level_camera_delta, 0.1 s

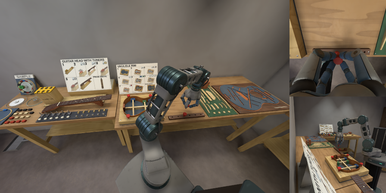R 333 559 506, 0 100 2, 78 1 -63, 23, tips 0 -19 156, 20 0 156, 0 23 157, -22 0 157. Base. Head -37 43. Camera 693, 0 68 73, 100 0 0

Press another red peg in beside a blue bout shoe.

R443496524502496504485t500516492i474500485m500472484r527500484 B500500500
